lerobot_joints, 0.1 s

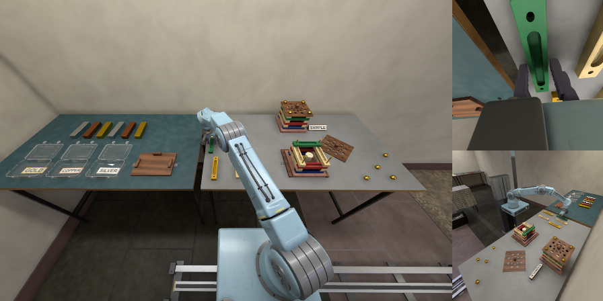R joints -25 71 -1 46 -19 74 6, 696 292 25, -1 0 -100, -4 -100 0, 33. Torso joints 508. Base. Camera 18 185 713, 66 0 -75, 0 -100 0
{"j1.pos": -24.9, "j2.pos": 71.3, "j3.pos": -1.0, "j4.pos": 46.3, "j5.pos": -19.4, "j6.pos": 74.3, "j7.pos": 5.7, "grip.pos": 46, "t1.pos": 507.5, "forward.pos": 0.0, "left.pos": 0.0, "turn_left.pos": 0.0}

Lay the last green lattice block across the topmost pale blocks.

{"j1.pos": -24.8, "j2.pos": 72.2, "j3.pos": -0.9, "j4.pos": 45.8, "j5.pos": -19.2, "j6.pos": 73.8, "j7.pos": 5.8, "grip.pos": 28, "t1.pos": 507.5, "forward.pos": 0.0, "left.pos": -0.2, "turn_left.pos": 0.0}
